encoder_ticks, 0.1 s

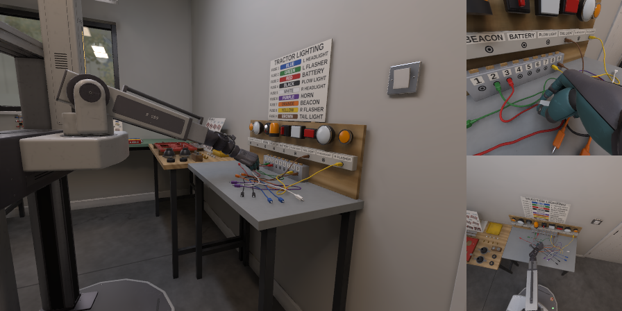R joints -25 71 71 -54 -30 116, 706 235 818, 47 41 -78, 74 -66 10, 0, tips 14 39 122, 16 61 122, 7 33 71, -8 29 65, -17 31 58. Torso joints 634. Base. Camera 334 -853 1074, 23 96 -17, 97 -23 2
1768,2856,71,1438,1701,3365,0,14,39,122,16,61,122,7,33,71,-8,29,65,-17,31,58,634,0,0,2048

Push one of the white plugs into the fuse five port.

1775,2837,68,1434,1745,3347,0,17,56,115,19,43,116,7,33,71,-8,29,64,-17,31,58,634,0,0,2048
